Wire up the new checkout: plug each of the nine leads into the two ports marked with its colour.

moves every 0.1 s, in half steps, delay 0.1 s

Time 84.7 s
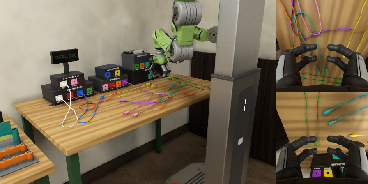C518 R565585666500600500424500435024t518480630i518520630m482520630r482480630e617533609 L531597607500600500429500570023t518520631i518480631m482480630r482520631e549544533

L571524498500546500500
L579530499502570500500
L577532499502582500500
L573532498500582498500
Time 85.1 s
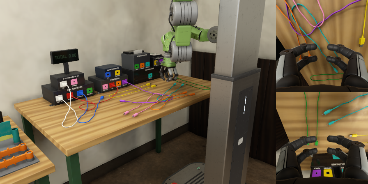C518 R565585666500600500424500435024t518480630i518520630m482520630r482480630e617533609 L546602607499600500462500592023t518520631i518480631m482480630r482520631e548545530

L573534498500578498500
L573534498502570498500
L565530497502548498500
L549522498502526498500
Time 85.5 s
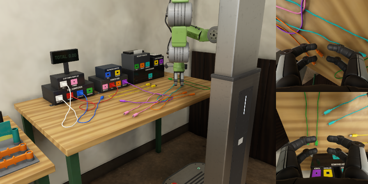C518 R565585666500600500424500435024t518480630i518520630m482520630r482480630e617533609 L562610607500600500515500599023t518520631i518480631m482480630r482520631e547546531

L526514497500510500500
L508504498
hold
hold
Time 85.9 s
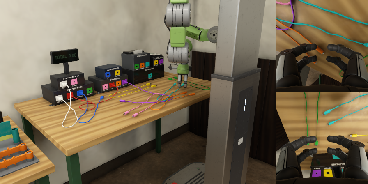C518 R565585666500600500424500435024t518480630i518520630m482520630r482480630e617533609 L566612607499600500522500598023t518520631i518480631m482480630r482520631e546546533

hold
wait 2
L499500496
hold
hold
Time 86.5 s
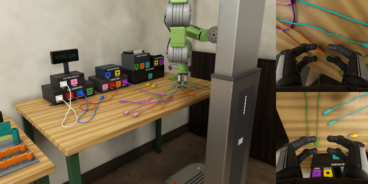C518 R565585666500600500424500435024t518480630i518520630m482520630r482480630e617533609 L566612607500600500522500598023t518520631i518480631m482480630r482520631e546546533

hold
L500498490500472500500
L498498482502442500500
L498498480502426500500
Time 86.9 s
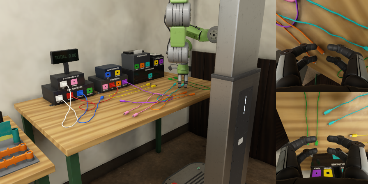C518 R565585666500600500424500435024t518480630i518520630m482520630r482480630e617533609 L566612606500600500508500600023t518520631i518480631m482480630r482520631e546546532

L496498482500424498500
L496500482500426498500
L498500482500434500500
L500500488500460500500
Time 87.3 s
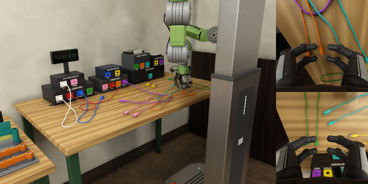C518 R565585666500600500424500435024t518480630i518520630m482520630r482480630e617533609 L565612602501600500455500589023t518520631i518480631m482480630r482520631e545545528

L501500494500486500500
hold
hold
L498516502500510500500
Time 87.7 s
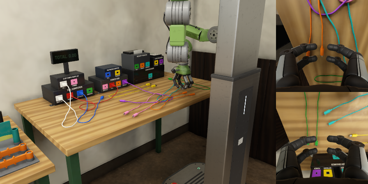C518 R565585666500600500424500435024t518480630i518520630m482520630r482480630e617533609 L565612601500600500445500583023t518520631i518480631m482480630r482520631e545545526

L498534502500518500500t500497500i500503500m500503500r500497500
L498542502500514502500t500496499i500504499m500504499r500496499
L500540500t500491496i500511495m500511495r500489495
L502530498t500499499i500502499m500502499r500498499
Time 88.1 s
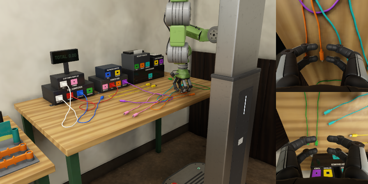C518 R565585666500600500424500435024t518480630i518520630m482520630r482480630e617533609 L565619601500600500452500588017t518517630i518483630m482483630r482517630e545546528

L502518498t500502501i500498501m500499501r500502501
L500508498m500496503
hold
Lm500498501
